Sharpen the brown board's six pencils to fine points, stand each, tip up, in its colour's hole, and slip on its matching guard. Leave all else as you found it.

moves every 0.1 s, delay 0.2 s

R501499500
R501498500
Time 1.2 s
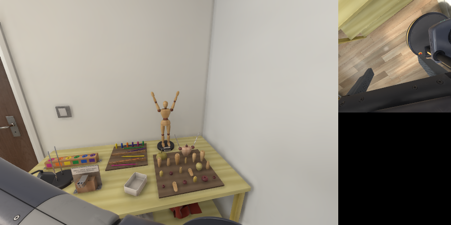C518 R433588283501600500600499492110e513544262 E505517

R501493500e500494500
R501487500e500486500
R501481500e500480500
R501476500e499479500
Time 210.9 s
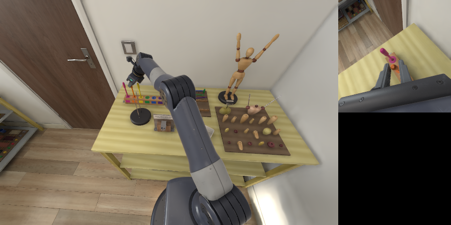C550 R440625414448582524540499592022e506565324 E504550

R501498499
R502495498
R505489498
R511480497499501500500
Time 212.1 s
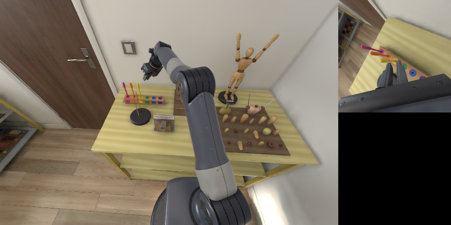C550 R471616416453585522579531553012e522556323 E504550

R560511509474547505500
R559512510475548505500
R559514509476549504500
R558518509477549504500
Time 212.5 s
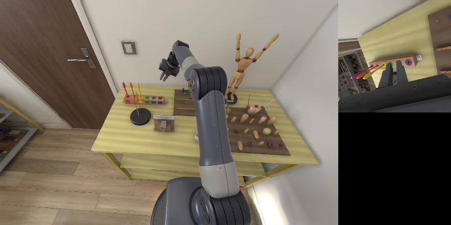C550 R500622421460590518583543465012e532559327 E504550

R558520510478550503500
R555524510479549503500
R550528510482546502500
R543536510486538502500
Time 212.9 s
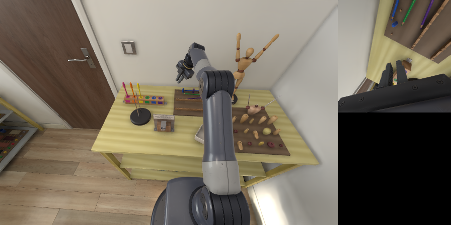C550 R522629425467593514539527412012e541567333 E504550

R535541508490527501500
R521539506495514500500
R507531503499505500500
R501520501
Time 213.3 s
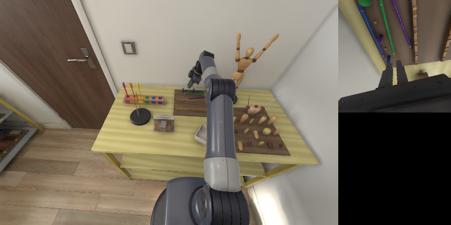C550 R539646428471595511491509401012e548580339 E504550

R500511500
hold
R500500499
hold
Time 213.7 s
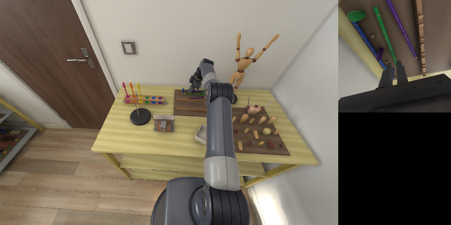C550 R540654429471595512489509401012e548582340 E504550

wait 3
R500499499
hold
hold
R500500499
R500503499
R501505499
R501505499
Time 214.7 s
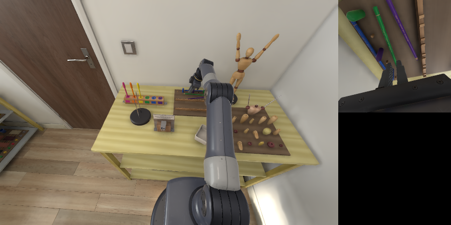C550 R540654429471595512489509401012e548582340 E504550

R501504500
R500505500
R500505500
R500505499
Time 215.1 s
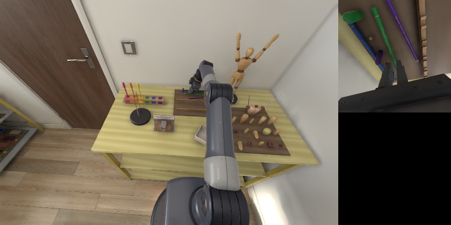C550 R540657430471595512489509401012e548584340 E504550

R500505499
R501505500
R501504500
R501504499
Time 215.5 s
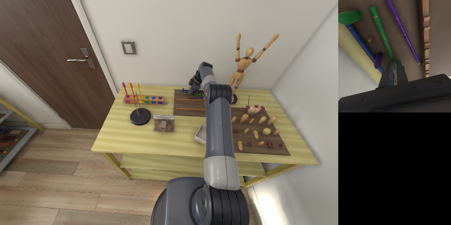C550 R540660430471595512489509401012e548585341 E504550

R500505499
R500499499
hold
hold
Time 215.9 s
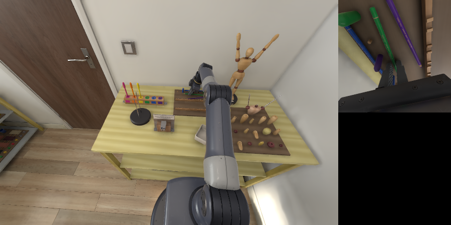C550 R540660430471595512489509401012e548586341 E504550

hold
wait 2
R500499499500500501488
hold
hold
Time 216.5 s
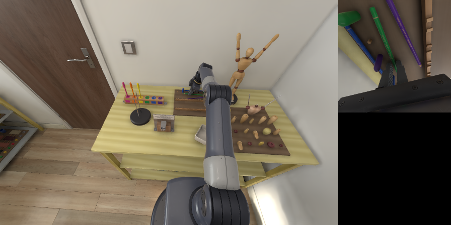C550 R540660430471595512489509401008e548586341 E504550

hold
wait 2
R500495499
R500490498
R500481497
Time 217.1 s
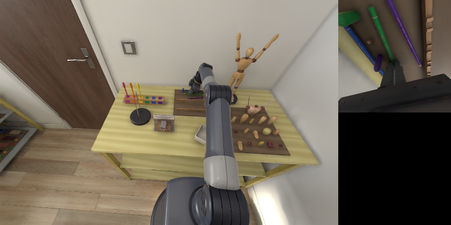C550 R540660430471595512489509401006e548585341 E504550

R500473495
R495467486502496500500
R489466475504490502500
R485468466508481504500
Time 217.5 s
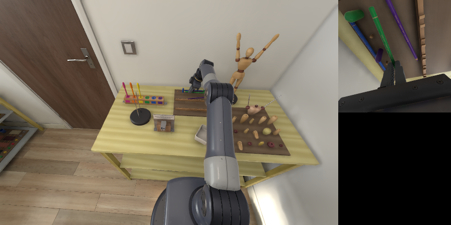C550 R540651428471595512490509401006e547576337 E504550

R482472462513471505500
R481476461517465506500
R481478461519463507500
R481479462521463507500
